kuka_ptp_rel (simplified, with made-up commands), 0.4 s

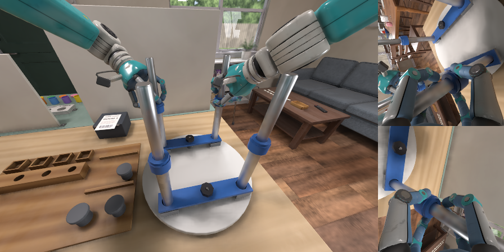R joints 89 54 -112 113 16 -41 148, 539 -162 1014, 70 30 -65, 70 -47 54, 30, tips 0 -31 123, 12 0 117, 0 12 117, -32 0 123. L joints 91 18 -124 41 6 74 108, 506 25 1013, -41 -64 -65, -35 77 -53, 28, tips 0 30 123, 12 0 116, 0 -12 116, -34 0 123. Torso joints 562. Base. Head -8 36. Camera 164 -13 1171, 80 -11 -59, -14 -99 0

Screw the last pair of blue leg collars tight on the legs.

R: PTP_REL {A1 -0.40, A2 -0.57, A3 0.81, A4 0.50, A5 1.19, A6 -3.30, A7 1.30}
R: GRIP(14.8)
R: SET_ring({ring_x -0.7, ring_y -2.0, ring_z 0.3})
L: PTP_REL {A1 -1.13, A2 -2.61, A3 -0.04, A4 -5.87, A5 -1.29, A6 5.35, A7 -1.20}
L: GRIP(13.6)
L: SET_middle({middle_x 0.0, middle_y -1.1, middle_z 1.0})
